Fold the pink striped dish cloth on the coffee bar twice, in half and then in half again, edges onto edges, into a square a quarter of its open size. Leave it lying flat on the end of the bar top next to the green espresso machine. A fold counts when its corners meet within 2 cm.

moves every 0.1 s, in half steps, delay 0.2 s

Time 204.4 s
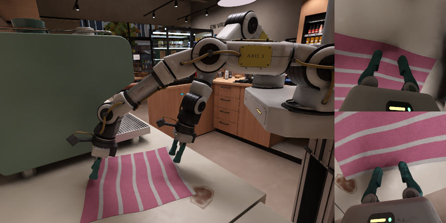C517 R503585388464593490473500596036e567477416 L440585370464593490473500596036e529501373

R498508500 L502508502
R500508502 L504508502
R500510502 L502508502
R500510502 L502508502
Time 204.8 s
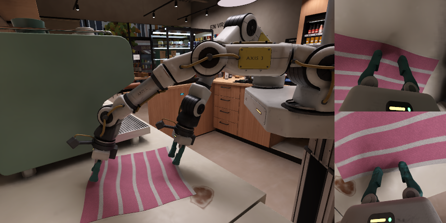C517 R503587388464593490473500596036e567479416 L440587370464593490473500596036e529503373

R498508502 L502508502
R500506502 L504506502
R502506502 L504504502
R504504500 L502502502
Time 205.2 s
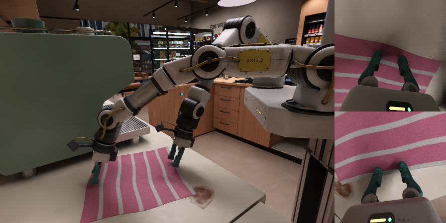C517 R502590388464593490473500596036e566480416 L440590370464593490473500596036e529505373

R502504500 L502504502
R502504502
R502504502 L504504500
R502504502 L504504502
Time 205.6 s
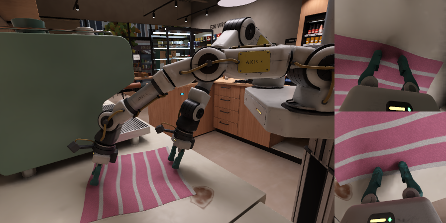C517 R502591388464593490473500596036e565482415 L439591370464593490473500596036e529507373

R502504502 L504504502
R502504502 L504502502
R502498502 L504496500
hold
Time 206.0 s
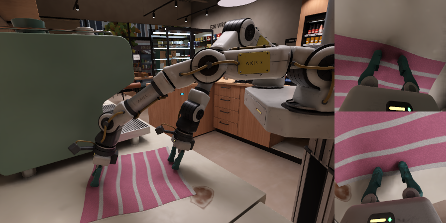C517 R502592388464593490473500596036e565482415 L440592370464593490473500596036e529508373

hold
hold
hold
hold
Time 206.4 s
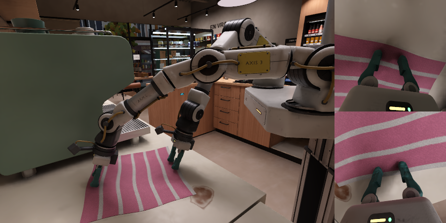C517 R502592388464593490473500596036e565482415 L440592370464593490473500596036e529508373

R504500502 L502500502
R504502502500500500490 L502502502500500500491
R502502502498500502500 L504500502498500502500
R502502502498500504490 L504500502498500504490
R502502502498500506500 L504500502498500506500
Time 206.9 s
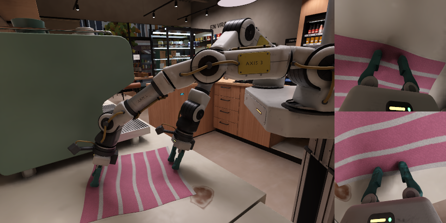C517 R502592388464593490473500596036e565482415 L439592370464593490473500596036e529508373

R502502502498500506490 L504500500498500506500
R502502502498500506490 L502500500498500506490
R502502502498500506492 L502500502498500506490
R502500502498500506492 L502498502498500506492
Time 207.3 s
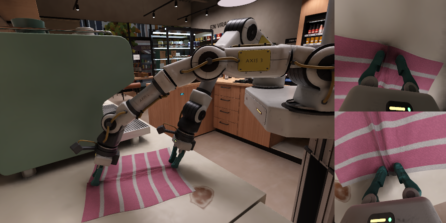C517 R502592388460591488473500596016e566482414 L440592370460591489473500596022e529506374

R502500502498500506492 L502500502496500506492
R502502502498500506500 L502498502496500506495
L504498502498500506500
R504500502500500504495
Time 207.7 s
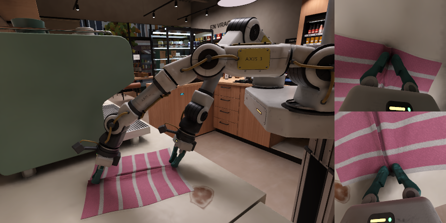C517 R502592388456589487473500596006e567482412 L440592370456589488473500596006e529505375

R504500502500500502500 L502498502
hold
hold
hold
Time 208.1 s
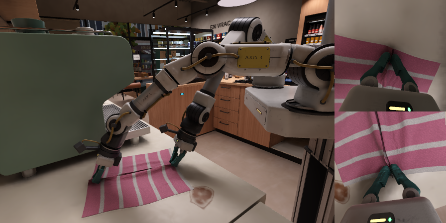C517 R502592388454588487473500596001e569482411 L440592370455588487473500596002e530503376

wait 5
R501484508500498498500 L500480502500498500500
R499466514502496498500 L500460504500496498500
R494448523502494498500 L499442508500494498500
R494442530502492498500 L501436510502492498500
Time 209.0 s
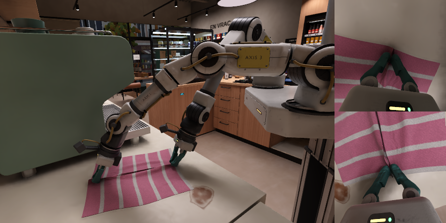C517 R502591388455588487472500596001e568481412 L440591370455588487473500596002e530503376

R489436543502488500500 L503434512504486500500
R484432553506482502500 L501434514506482502500
R480432560506480504500 L501434516506480502500
R480430562506478504500 L501434516506480502500
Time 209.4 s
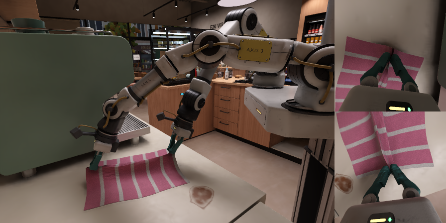C517 R500580394457589486467499594001e568472421 L439579372456589486467499594002e531496378

R482432559508480503500 L503434516506480504500
R484434555508482503500 L503434516508482505500
R485438547508486503500 L505434516508484505500
R487440543508488505500 L507438514508488505500
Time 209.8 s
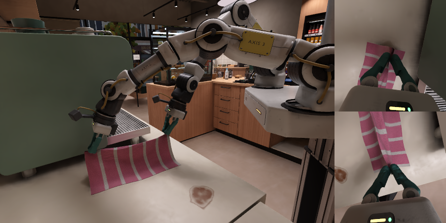C517 R496567406457589484454493588001e568463436 L439567375457589484454494589002e534489381

R490450535508490505500 L505448512508490505500
R494462527506492504500 L505460508506494504500
R497478514504496502500 L504476506504496502500
L502490502
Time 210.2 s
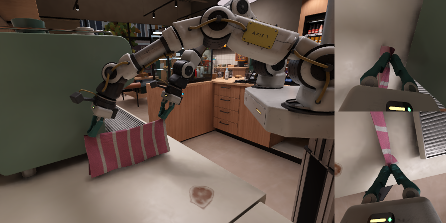C517 R493555414455588485446486583000e572458445 L439555377455588486447486583002e537482382

hold
hold
hold
hold
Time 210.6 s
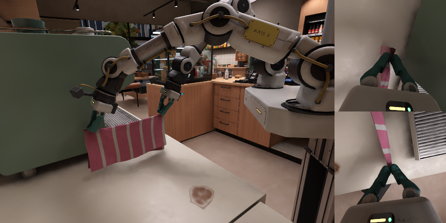C517 R492552416455588486445485582000e573457446 L439552378455588486445485582002e538480382

hold
R504498500
hold
hold
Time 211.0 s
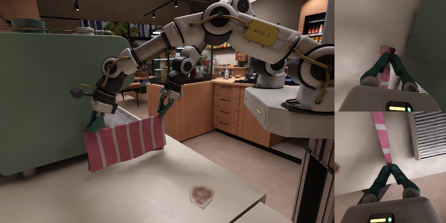C517 R492552416455588486445485582000e573457446 L439552378455588486445485582002e538480382

hold
hold
hold
hold
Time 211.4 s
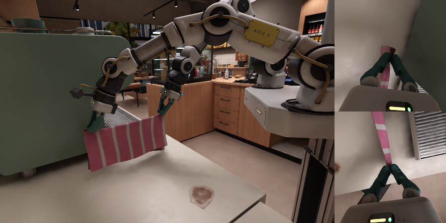C517 R492552416455588486445485582000e573457446 L439552378455588486445485582002e538480382

hold
hold
hold
hold
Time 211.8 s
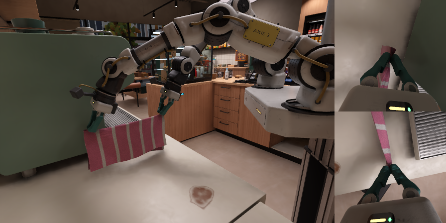C517 R492552416455588486445485582000e573457446 L439552378455588486445485582002e538480382

hold
hold
hold
hold
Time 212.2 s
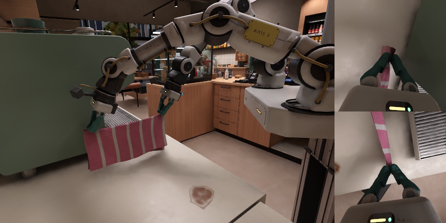C517 R492552416455588486445485582000e573457446 L439552378455588486445485582002e538480382

hold
hold
hold
hold
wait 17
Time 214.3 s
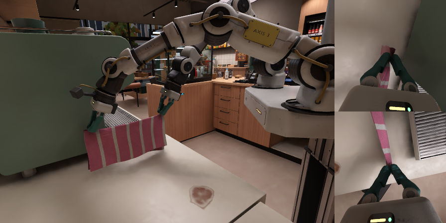C517 R492552416455588486445485582000e573457446 L439552378455588486445485582002e538480382

hold
hold
R510498493 L510498493498500500500
R519498485498500498500 L519498485498500498500
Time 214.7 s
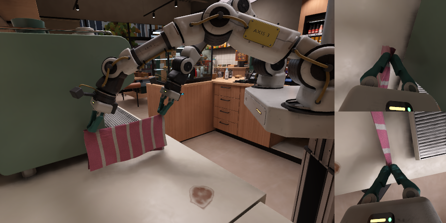C517 R492552416455588486445485582000e573457446 L439552378455588486445485582002e538480382

R532498468496500496500 L532496470496500496500
R545498453494500494500 L543496455494498494500
R558498438491498493500 L556498438491498493500
R569498427491498491500 L565498427491498491500
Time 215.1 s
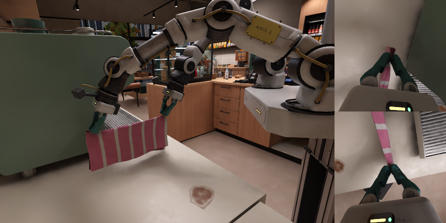C517 R496552411456589485445487582000e574456445 L443552374456588485445487583002e539477381

R573498421491498491500 L571496423489498489500
R575498420491498491500 L573496423489498489500
R573498421489498491500 L573498423489498489500
R573498421489498489500 L571498423489498489500
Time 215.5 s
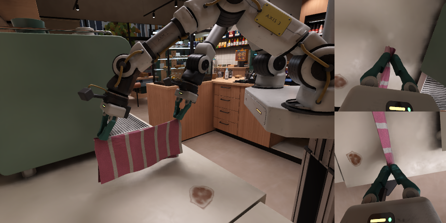C517 R509552396462590479444495582000e579454440 L456552359462590478444496583002e544469378

R573498421489498489500 L571498423489498489500
R573498423489498491500 L571498423489498489500
R573498423489498491500 L573498423489498491500
R569496427489498491500 L569496427489498491500
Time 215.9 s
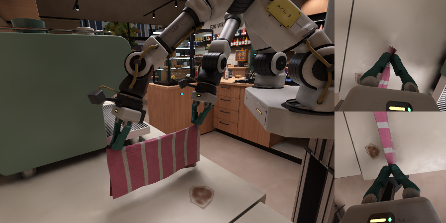C517 R523552380468591472443505582000e582453436 L469552344468591472443505582002e549462375

R558496440491498493500 L556496440491498491500
R545498453494498494500 L543498455493498492500
R530498472496500496500 L528498472
R519498485498500496500 L517496483496500498500
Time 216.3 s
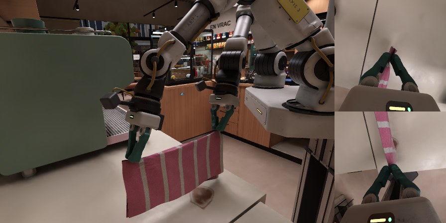C517 R536552366474590466442513581000e585453431 L482552330474590466443514581002e554458371

R510498495498500498500 L510496493
hold
hold
L502498502
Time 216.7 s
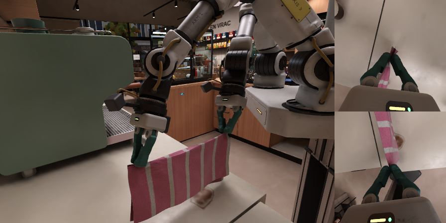C517 R539552363475590465443516580000e586453429 L485552327475590464443516580002e555457371

hold
hold
hold
hold
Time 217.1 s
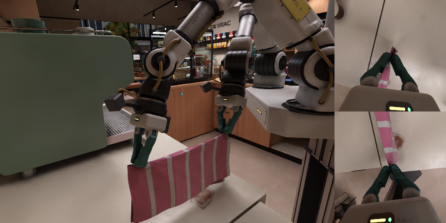C517 R539552363475590464443516580000e586453429 L484552327475590464443516580002e555457371

hold
hold
hold
hold
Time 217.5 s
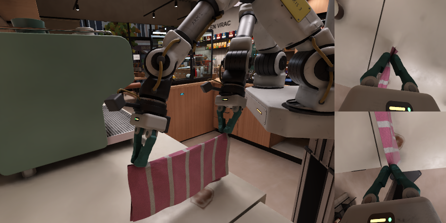C517 R539552363475590464443516580000e586453429 L484552327475590464443516580002e555457371

hold
hold
hold
hold
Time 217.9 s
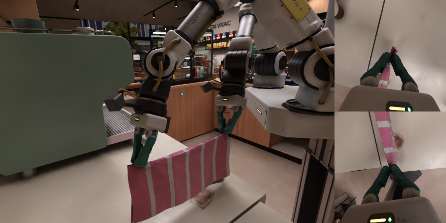C517 R539552363475590464443516580000e586453429 L484552327475590464443516580002e555457371

hold
hold
R502504504 L500510506
R500510506 L497522510
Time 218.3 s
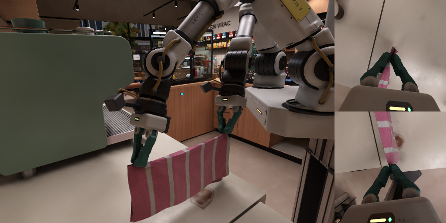C517 R539552363475590464443516580000e586453429 L484552327475590464443516580002e555457371

R499516508 L493530515
R497518510 L491528519
R495520512 L490524523
R497522512 L488520527
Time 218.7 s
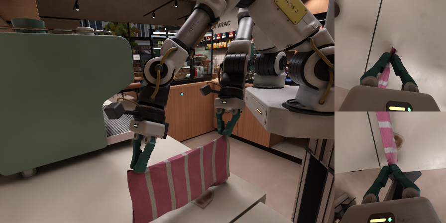C517 R538555364475590465443516580000e585454429 L483556328475590464443516580002e552459372

R495522514 L486518527
R493522517498500500500 L486518527
R488530523496498496500 L486522527496498496500
R484538529491498493500 L484526529492498495500
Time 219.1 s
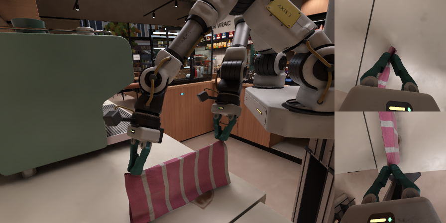C517 R537559366475590464442516580000e582455428 L480561333475590464443516580002e549463374

R478540536489498493500 L482530529487498493500
R477540540487496493500 L482534531485498493500
R477542544487496491500 L480538535485496493500
R475544546487496489500 L479542540486496495500
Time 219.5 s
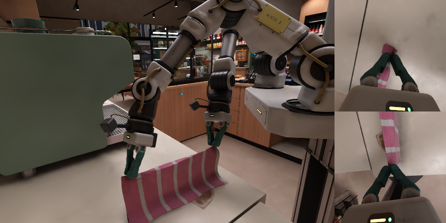C517 R533567372480589459442523578000e574460433 L476567339480589459442523578001e544469380

R473544546485496491500 L477544542486498497500
R471542544485498491500 L477544540486498497500
R479536538489498493500 L480536533488498497500
R484526529492498495500 L486526525490498497500
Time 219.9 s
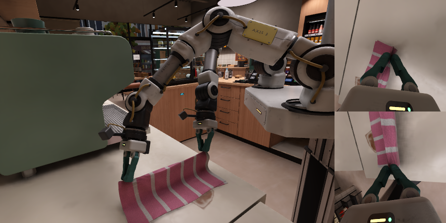C517 R527576380487586451442534574000e561470448 L471576346484585449442533574001e540481389

R495514514 L495512512
hold
hold
R502498500
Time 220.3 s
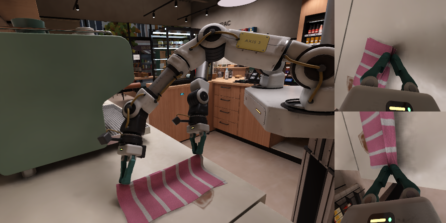C517 R524581385490584446442539572000e555479459 L469581351487582444442539571001e538491393

hold
L500498502
hold
hold
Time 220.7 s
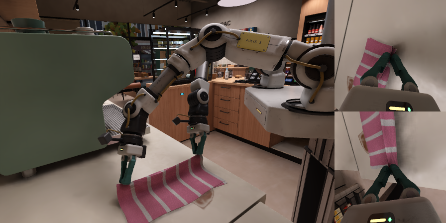C517 R524581385490584446442539572000e555479459 L469581350486582445442539571001e538491393

R497506510498500498500 L499506508504500500500
R491514519496498496500 L493514515506502500500
R484520527494498494500 L487522521508502501500
R482520529492498495500 L486524525510500501500
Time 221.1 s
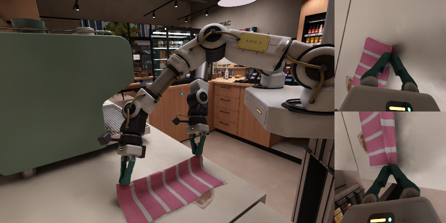C517 R523582386491584446443540572000e555480459 L468582351487583446442537572001e537491392

R486518527494498494500 L488522523510500501500
R490514523494498496526 L491518517508500501525
R493508515 L497508510
L498500506
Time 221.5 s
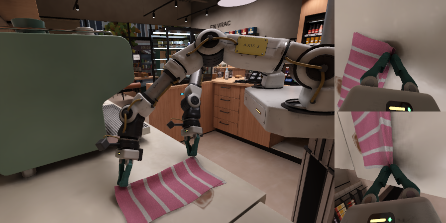C517 R520586392495581442443546569000e553489468 L465587356486586451442533575001e535495390

R500498504 L500496506
R500496504 L500496504
R496494506 L498494506
R495490510 L495490510
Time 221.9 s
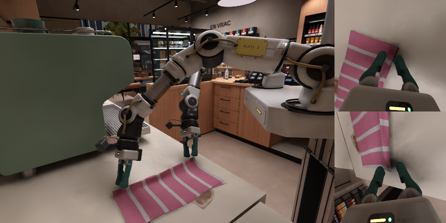C517 R519587393495581441443546568026e553492471 L464588357486587452442532575027e535496390

R491480517500500498500 L491480517
R491470521 L491470521
R502460524504504500500 L497458518504490502500
R516456529508508501500 L507454514508480503522
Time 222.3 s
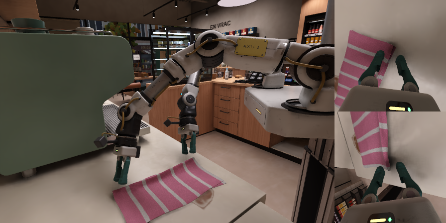C517 R517585396496581441444547568026e554491473 L463585360486587452442532575027e535496390

R522464530510510501500 L521464507508474505500
R520478533510512501500 L528480502508474505500
R515490535510512499500 L528492500510470503500
R513492535512514499500 L524496500512466505500
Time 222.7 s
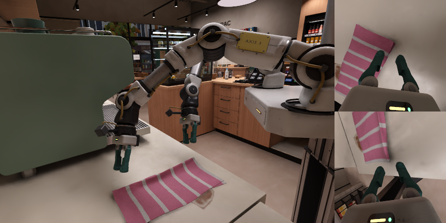C517 R519577401492584446447543573026e558481475 L465578362489588455431527568030e537491391

R513494537512514501500 L524498498512464505500
R515494539512514501500 L528496498513464507500
R517494543514514501500 L532494498512464505500
R517494545514514501500 L532496500512464505500
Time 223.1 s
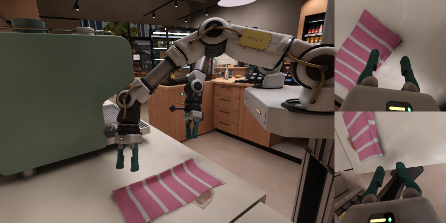C517 R522576409487587453454537581026e563473472 L469578362496592460417519552049e537488390

R517494547514514501500 L534498500512464505500
R516494549514516501500 L534498500513464507500
R516494549514516501500 L536496497515464507500
R517494547512514501500 L536496497515464507500
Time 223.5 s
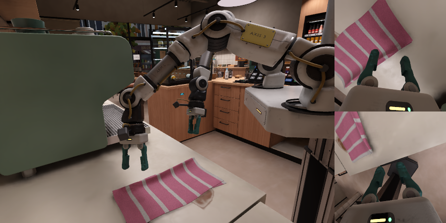C517 R525575418482591463463529588026e568465469 L475577362501595468406511531049e539484389

R519494547512514499500 L536498497512464505500
R518494549514514501500 L534500500512464505500
R515496547514514501500 L530500500512464505500
R515496545514514501500 L530500500512462505500
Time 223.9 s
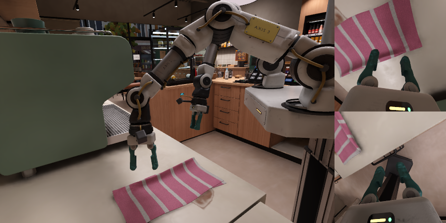C517 R528574428478594473472521594026e573459465 L482577361504597478400505507049e541478387

R515494541514516501500 L528500500512464505500
R515494539514516501500 L528500498513464507500
R515494535512514501500 L526500498513466507500
R513496535512514499500 L528502498512466505500
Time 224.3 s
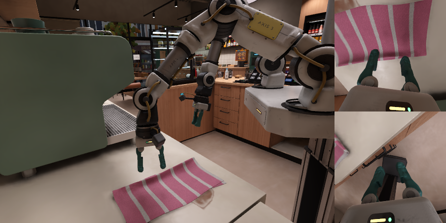C517 R531573437475596484482511598026e577455460 L487578361504599487402502482049e542475385

R515494539510512499500 L536512499510472503500
R517492543510510501500 L546522499508476503500
R517492537508508501500 L544528499508480503500
R512494525508508499500 L534528500508482503500
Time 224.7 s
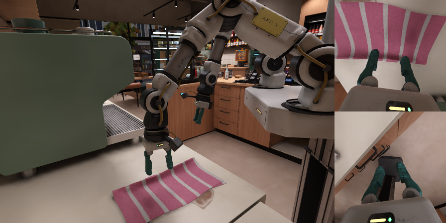C517 R533572444474596493491504600026e580452455 L494579361502600496408500461049e544471383

R507496514 L520520501
hold
L502500500500498500500
hold
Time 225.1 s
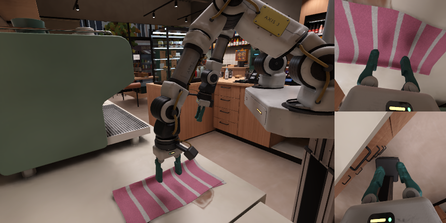C517 R535572449474597499495500600026e582451452 L499584361500600500412500452049e543470380

hold
L509496513500500500524
L516496527
L524494548500498500500
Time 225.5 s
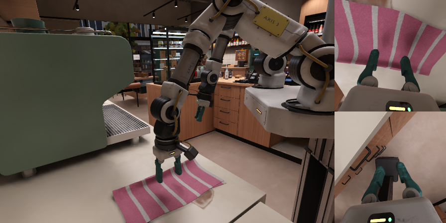C517 R535572449474597499495500600026e582451452 L499584361501600500413501451049e543470380

L531492566
L535490576500496500500
L536492578
L533496572500496500500
